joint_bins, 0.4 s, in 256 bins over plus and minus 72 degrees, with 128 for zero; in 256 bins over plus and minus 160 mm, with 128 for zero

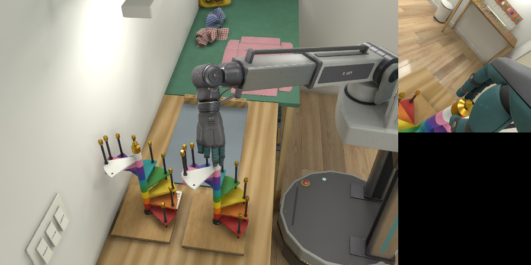R joints -45 106 252 33 -88 -60, 492 602 1148, -1 0 -100, -33 94 0, 29, tips 15 25 122, 24 69 123, 6 70 123, -8 31 78, -18 32 70. Torso joints 648. Base. Camera 290 1380 1966, 23 -71 -67, -96 -27 -4

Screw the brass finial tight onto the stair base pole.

128 128 128 128 128 128 51 128 126 128 128 124 127 128 123 128 128 128 128 128 128 128 128 128 128 128
